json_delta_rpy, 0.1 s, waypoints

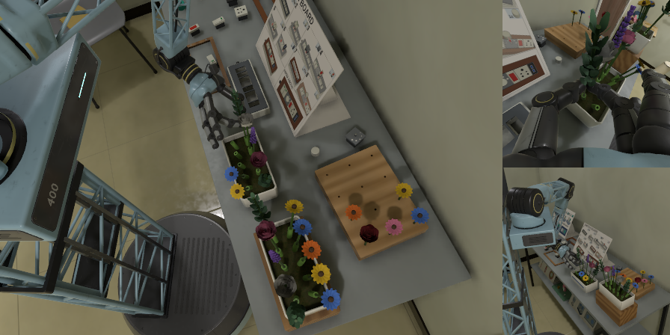R 357 351 143, 69 -60 -40, -55 -80 26, 0, tips 0 -12 176, 30 103 173, 0 10 178, -30 100 174. Camera 568 -251 1094, -16 42 -90, 99 4 -16

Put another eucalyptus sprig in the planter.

{"arm": {"position": {"x": 0.1, "y": -5.8, "z": -17.4}, "thumb": {"thumb_x": 0.0, "thumb_y": 3.5, "thumb_z": -2.3}, "index": {"index_x": 0.0, "index_y": -0.2, "index_z": 0.1}, "middle": {"middle_x": 0.0, "middle_y": -6.8, "middle_z": -2.6}}}
